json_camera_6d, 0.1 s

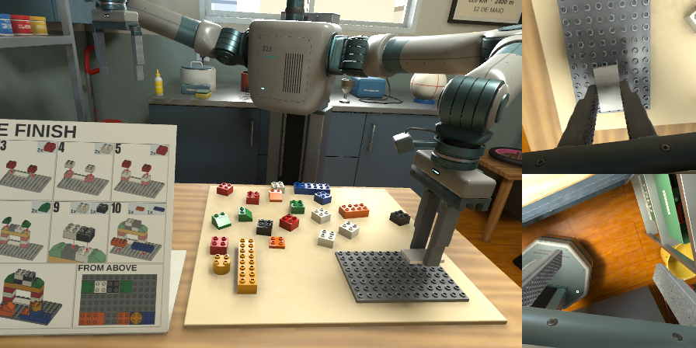R -408 -292 953, -5 92 39, -90 -22 39, 128. L 286 135 569, -5 91 40, -12 -41 91, 31. Base. Camera 399, 5 -92 -39
{"right": {"position": [-0.408, -0.292, 0.953], "rotation": [-0.439, 0.334, -0.834, -0.897, -0.217, 0.385], "gripper": 0.128}, "left": {"position": [0.286, 0.135, 0.569], "rotation": [-0.991, 0.000, -0.135, -0.123, -0.405, 0.906], "gripper": 0.031}, "base": [0.000, 0.000, 0.000]}

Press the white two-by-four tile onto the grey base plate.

{"right": {"position": [-0.408, -0.292, 0.953], "rotation": [-0.439, 0.333, -0.835, -0.897, -0.216, 0.385], "gripper": 0.128}, "left": {"position": [0.286, 0.163, 0.555], "rotation": [-0.996, -0.019, -0.086, -0.072, -0.395, 0.916], "gripper": 0.018}, "base": [0.000, 0.000, -0.001]}
